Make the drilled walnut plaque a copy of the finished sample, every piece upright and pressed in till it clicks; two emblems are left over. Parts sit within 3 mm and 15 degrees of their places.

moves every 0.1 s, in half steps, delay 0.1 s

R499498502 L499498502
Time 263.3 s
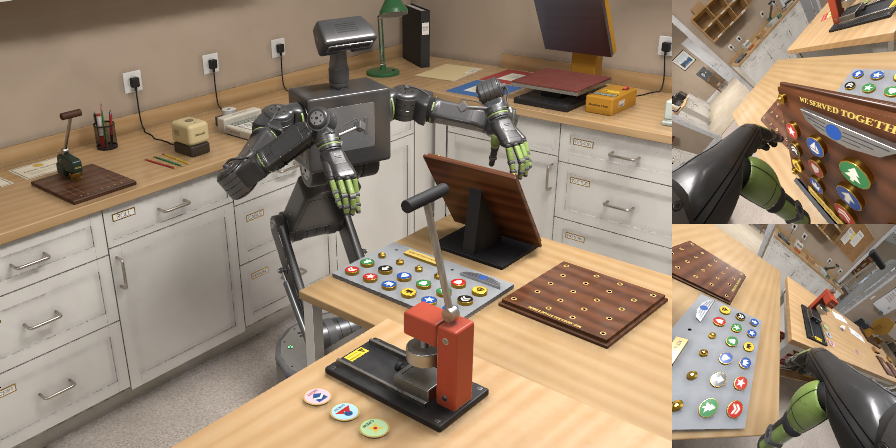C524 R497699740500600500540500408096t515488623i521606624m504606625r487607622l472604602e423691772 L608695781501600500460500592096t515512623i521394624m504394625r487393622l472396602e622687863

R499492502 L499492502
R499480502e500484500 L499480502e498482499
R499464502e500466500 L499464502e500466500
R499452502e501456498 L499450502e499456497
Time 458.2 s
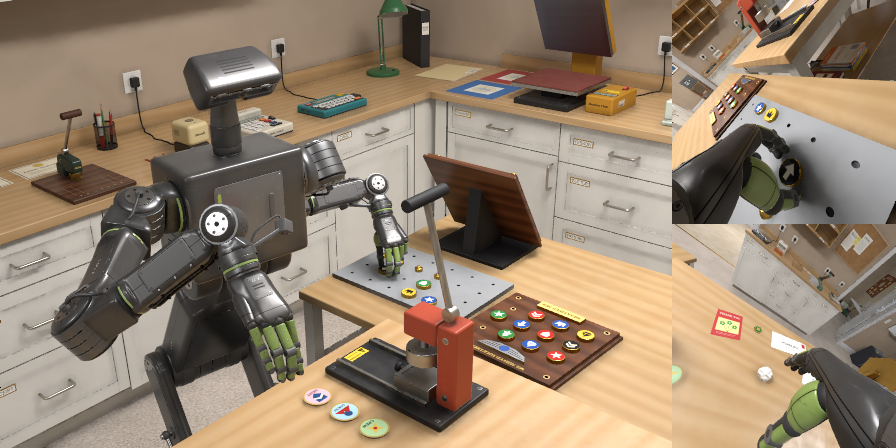C524 R465677527500600500559500419096t515488623i521606624m504606625r487607622l472604602e387669542 L523748742500600501465500594050t515486624i524421626m506421625r490460566l479461559e451701738

Lt500489500i500511500m500505500
Lt500502500m500504500
Lt500495499i499502499m500503499
Lt501489497i499504498m500505498r500500497l500499498
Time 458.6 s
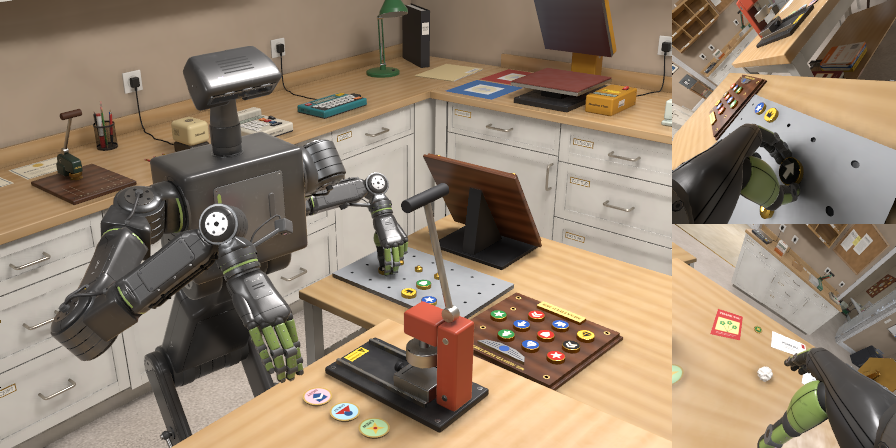C524 R465677527500600500559500419096t515488623i521606624m504606625r487607622l472604602e387669542 L523748742500600501465499594034t515481625i524431626m506431626r490460566l479461559e451701738

Lt501483496i499505498m500505497l501500497
Lm500505498r500500497l501499497
Lt501485497i499507499m500507498r500500497l501499498
Ll500500498
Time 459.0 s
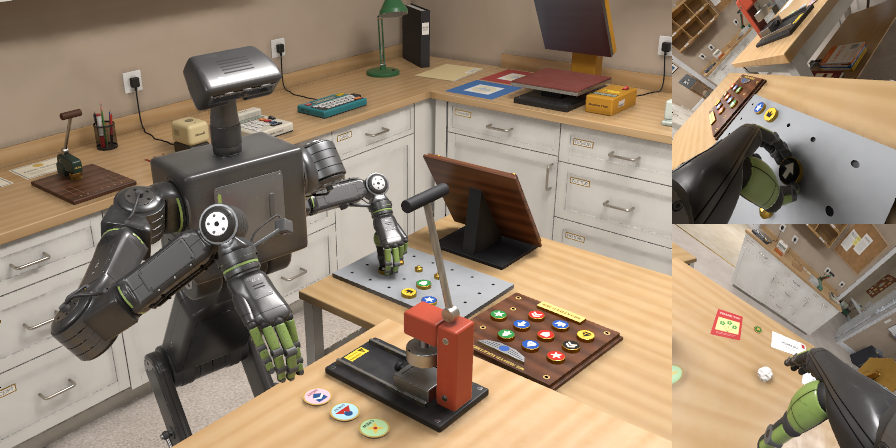C524 R465677528500600500559500419096t515488623i521606624m504606625r487607622l472604602e387669542 L523748743500600501465499594033t515479624i524431625m506432625r490460563l479460556e451701738

Lr500500497l500500498
hold
Lr500499497l500499498
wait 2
L500502500r500499498l500499498
L498492499
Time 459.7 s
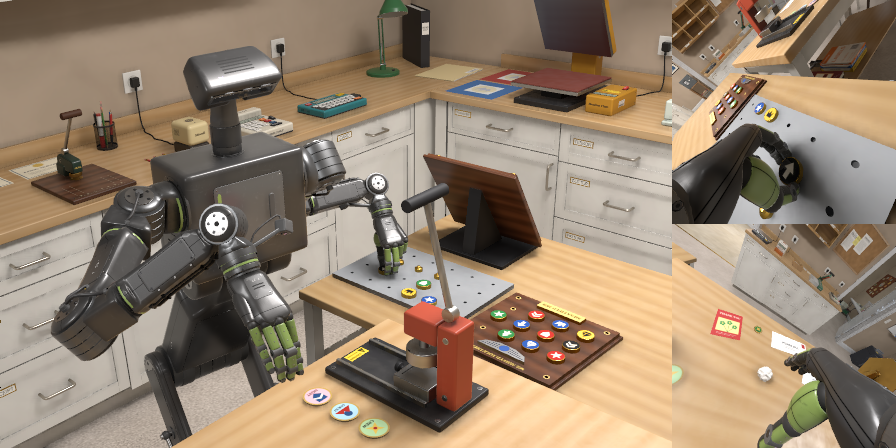C524 R465677527500600500559500419096t515488623i521606624m504606625r487607622l472604602e387669542 L523748742500600501465499594032t515479624i524431625m506433625r490459558l478459553e451701738

L499480497
L501466498r500499499
L506456494
L525452480e518498512
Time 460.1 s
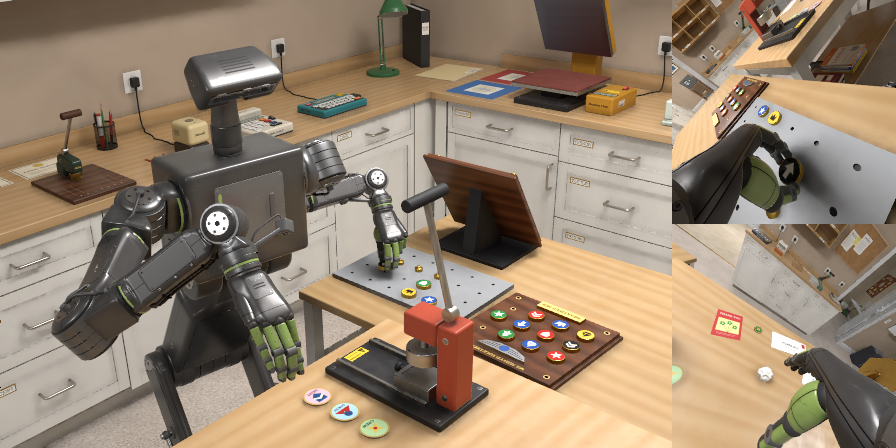C524 R465677528499600500559500419096t515488623i521606624m504606625r487607622l472604602e387669542 L523743742500600501465499594032t515479624i524431626m506433625r490458556l478458551e450699739

L549454461500502500500
L572466442
L587476430500502500500
L594486426500504500500
